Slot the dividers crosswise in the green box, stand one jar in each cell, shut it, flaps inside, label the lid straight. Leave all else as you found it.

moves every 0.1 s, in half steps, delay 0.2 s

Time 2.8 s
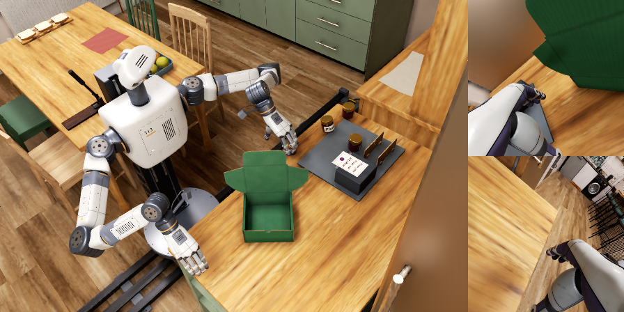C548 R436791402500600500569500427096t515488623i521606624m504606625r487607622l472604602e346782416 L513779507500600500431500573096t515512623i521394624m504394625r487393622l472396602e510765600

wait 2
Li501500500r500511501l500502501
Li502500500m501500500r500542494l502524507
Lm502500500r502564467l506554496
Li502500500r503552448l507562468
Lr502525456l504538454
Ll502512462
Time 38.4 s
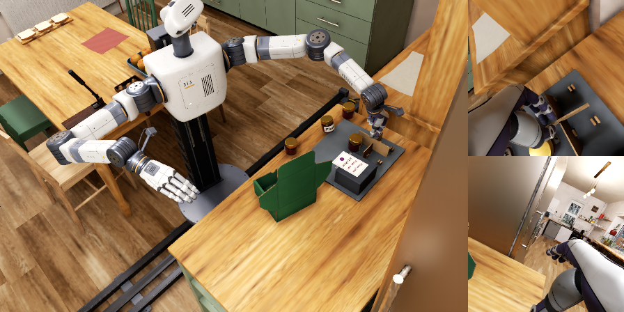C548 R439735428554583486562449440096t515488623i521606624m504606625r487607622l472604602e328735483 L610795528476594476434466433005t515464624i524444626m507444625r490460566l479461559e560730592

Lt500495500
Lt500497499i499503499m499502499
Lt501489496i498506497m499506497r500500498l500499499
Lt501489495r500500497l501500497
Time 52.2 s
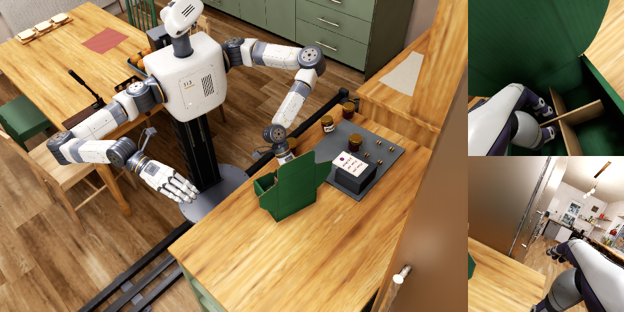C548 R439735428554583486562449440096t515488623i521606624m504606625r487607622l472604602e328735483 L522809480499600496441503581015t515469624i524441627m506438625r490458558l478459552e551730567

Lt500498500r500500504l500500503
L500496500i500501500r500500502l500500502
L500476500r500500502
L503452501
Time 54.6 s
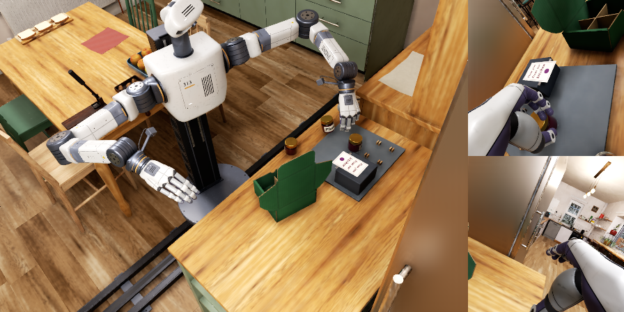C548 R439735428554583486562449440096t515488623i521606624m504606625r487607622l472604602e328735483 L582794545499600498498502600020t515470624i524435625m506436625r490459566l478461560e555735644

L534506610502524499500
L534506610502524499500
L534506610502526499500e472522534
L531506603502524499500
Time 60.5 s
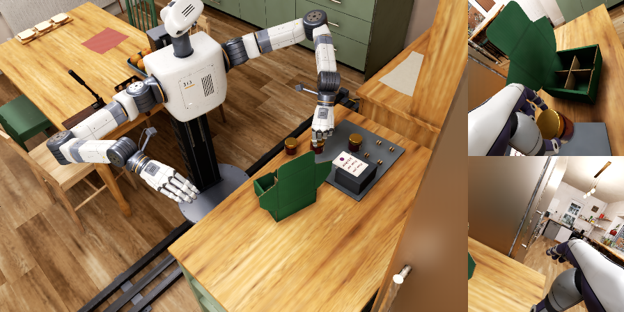C548 R439735428554583486562449440096t515488623i521606624m504606625r487607622l472604602e328735483 L548778510500600500529500596033t515486624i516421626m506455563r490458556l478459551e560720614

L410482435e481464420
L414492438e477466422
L435530454
L460560473
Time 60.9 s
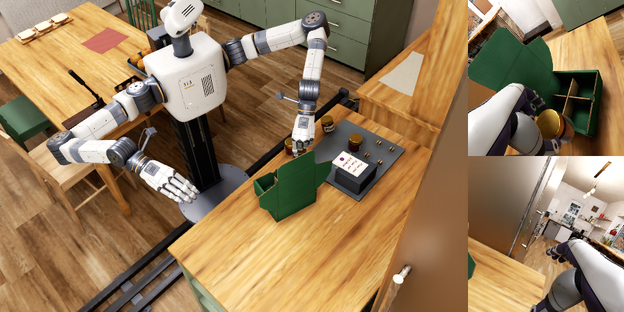C548 R439735428554583486562449440096t515488623i521606624m504606625r487607622l472604602e328735483 L529775497500600501529499596033t515486624i516421626m506455563r490458556l478459551e558712597

L484554490
hold
hold
hold
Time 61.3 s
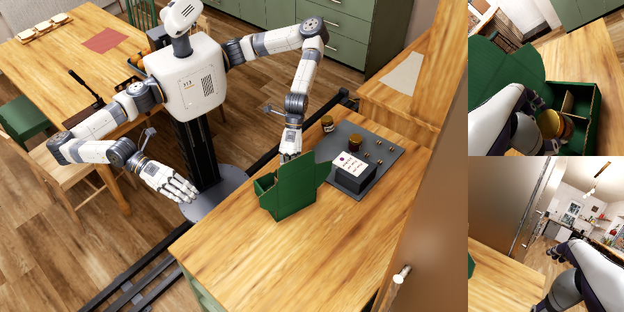C548 R439735428554583486562449440096t515488623i521606624m504606625r487607622l472604602e328735483 L519783490500600501529499596033t515486624i516421626m506455563r490458556l478459551e555712586

L498498501t502485498r500499499
hold
L500508500
L500540500
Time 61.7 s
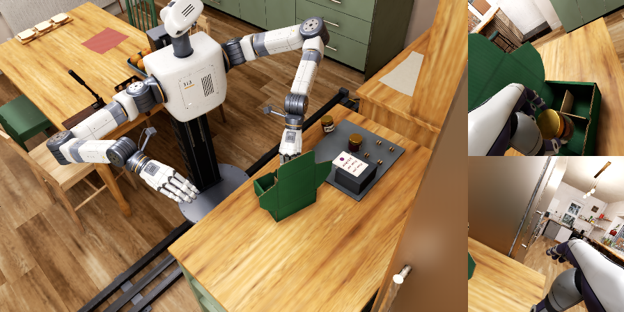C548 R439735428554583486562449440096t515488623i521606624m504606625r487607622l472604602e328735483 L519783490500600500529500596033t515486624i516421626m506455563r490458556l478459551e555712586

L500574500e503524483
L501592502500500500500e502532477
L500584500e505540482
L498566501e508548489
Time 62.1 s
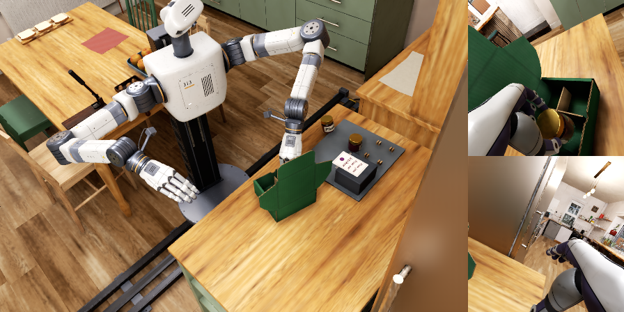C548 R439735428554583486562449440096t515488623i521606624m504606625r487607622l472604602e328735483 L519791490500600501529500596033t516486624i516421626m506455563r490457556l478459551e556715585

L500544500
L500518500
hold
hold
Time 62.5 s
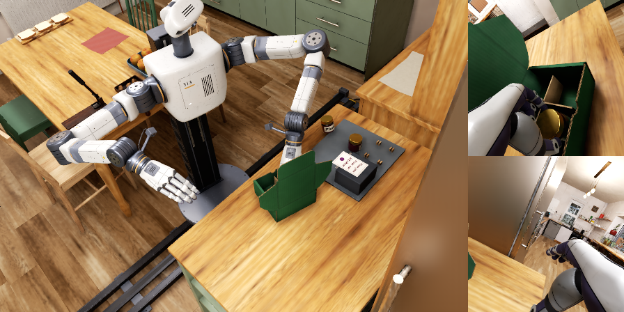C548 R439735428554583486562449440096t515488623i521606624m504606625r487607622l472604602e328735483 L520805490500600500529500596033t516486624i516421626m506455563r490457556l478459551e557723582

hold
Li500514498
L500500500t500493499i500507499
Lt500501500i501500500
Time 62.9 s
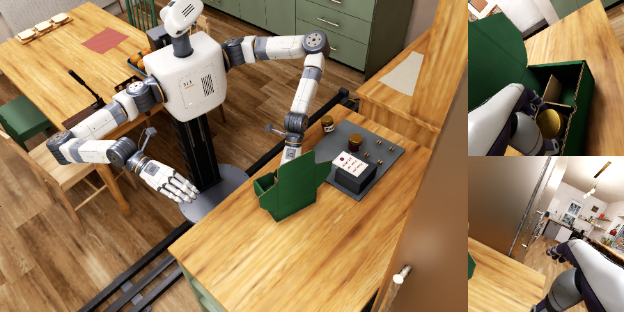C548 R439735428554583486562449440096t515488623i521606624m504606625r487607622l472604602e327735483 L519806490500600500529500596033t516486624i516421626m506455563r490457556l478459551e557724582

L500500500t500502500i501498500
Lt500503500i500497500
Li500498500
hold
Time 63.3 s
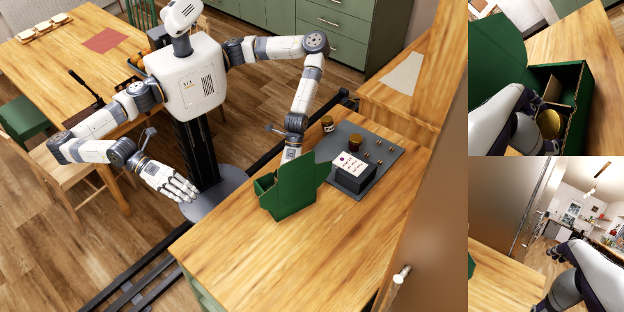C548 R439735428554583486562449440096t515488623i521606624m504606625r487607622l472604602e327735483 L519806490500600500529500596036t516488624i516420625m506455563r490457556l478459551e557724582

L500482500m500501505r500502503l501502502
L500454500m500502507r500502506l501502505
L511432508498498501500t499500500i499499500m500501508r500501505l500501504
L529426522498494501500m500500506r500500503l500501503
L553448541496490502500m500500505r500500502l500500502e514482573
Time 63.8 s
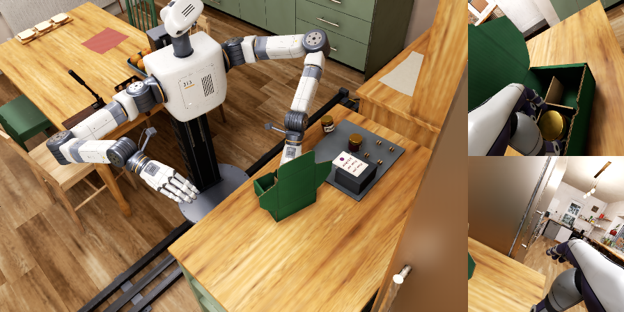C548 R439735428554583486562449440096t515488623i521606624m504606625r487607622l472604602e327735483 L519802490500600500529500596038t516490624i516418625m506456567r490459559l479460553e557722583

L577476556494488501500t500499500m500500503r500500502
L591500567494484501500r500500502l501500502
L592506568495484503500r500500502
L588508570495484503500r500500502l500500502e507526599
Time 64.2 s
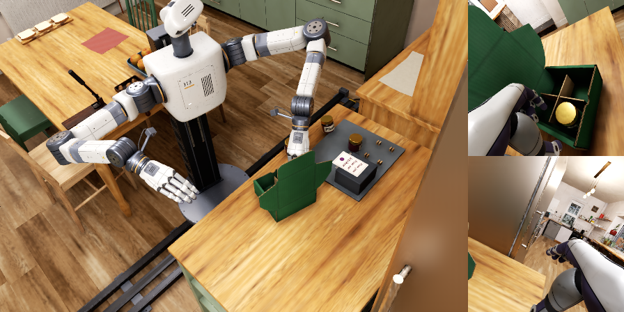C548 R439735428554583486562449440096t515488623i521606624m504606625r487607622l472604602e328735483 L529791497499600497524503597038t515490624i515417625m506457574r490459562l478461556e559719596

L584508575495484503500r500500502l500500502e499526598
L576506581494484501500e492528602
L570506588495482503500r500501501e486544607
L559506593493482504500e476550614
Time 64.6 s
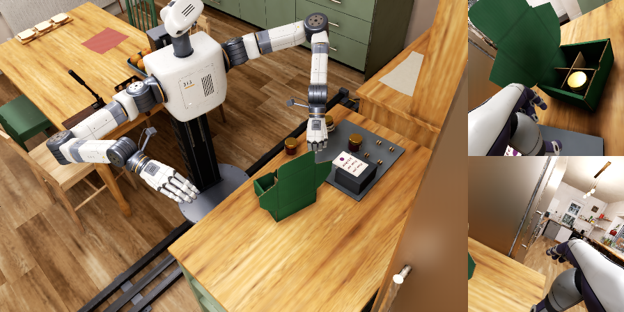C548 R439735428554583486562449440096t515488623i521606624m504606625r487607622l472604602e327735483 L547792511498600492512508599037t515489624i515417625m506457574r490459565l478461559e561725617

L552508601493482504500
L539506606494482501500
L529504608494482501500
L521506610494482501500
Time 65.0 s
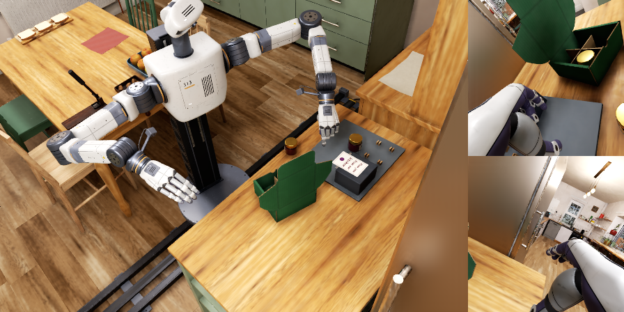C548 R439735428554583486562449440096t515488623i521606624m504606625r487607622l472604602e328735483 L560794530497599487500513599037t515489624i515417625m506457574r490460566l478461559e556734640

L516508613495484503500
L513508612495484503500
L512506610493484504500
L510504584495488503500e424538562
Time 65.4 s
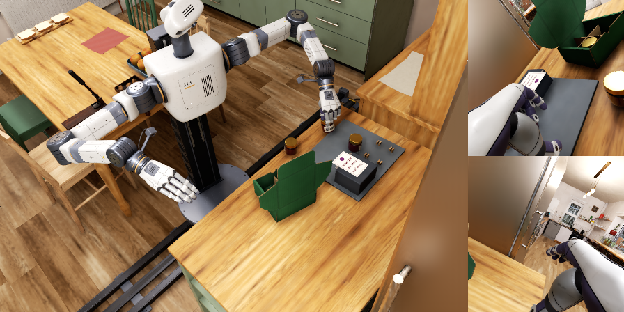C548 R439735428554583486562449440096t515488623i521606624m504606625r487607622l472604602e328735483 L565795552499598482487518598037t515489624i515417625m506457574r490460566l478461559e543744663

L505502542498494501500
hold
L501502497
hold
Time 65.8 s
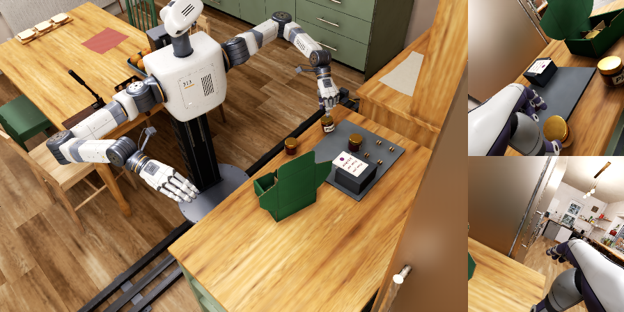C548 R439735428554583485562449440096t515488623i521606624m504606625r487607622l472604602e327735483 L566795569499598478479521595037t515489624i515417625m506457574r490460566l478461559e528752676

L500506500t500505500i500496500
L504524496
L509542491499500503500t500504500
L510548488
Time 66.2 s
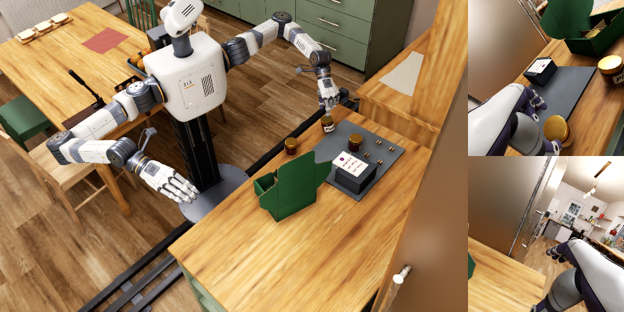C548 R439735428554583486562449440096t515488623i521606624m504606625r487607622l472604602e327735483 L566796568499598479479521596038t515490624i515416625m506457574r490460566l478461559e528751676

L509540491
L504524496
hold
hold
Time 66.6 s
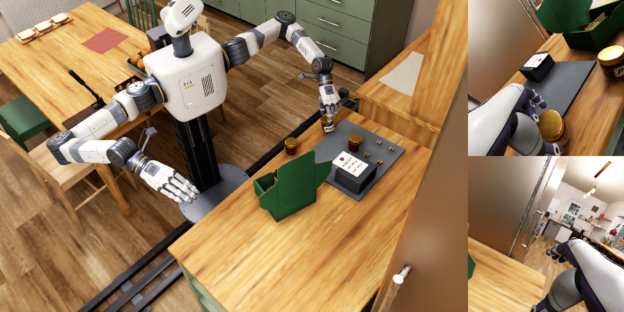C548 R439735428554583486562449440096t515488623i521606624m504606625r487607622l472604602e327735483 L568805566498598478479521595044t515494624i515413625m506457574r490460566l478461559e532750673

hold
Lt500492500i500507500
Lt500488500i500512500
Lt500488500i500512500
Lt500495500i500499500
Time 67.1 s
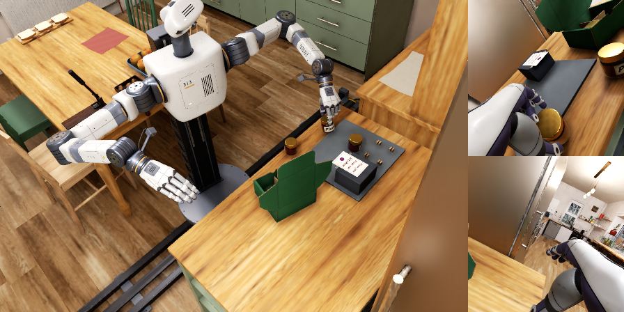C548 R439735428554583486562449440096t515488623i521606624m504606625r487607622l472604602e327735483 L568806566498598478479521595042t515492624i515414625m506457574r490460566l478461559e532750673

Lt500497500i501505500
Lt501492499i502511499m500500497r500500497l501500498
L500494500t501488499i502517498
L500474500m500500497r500500497l501500497
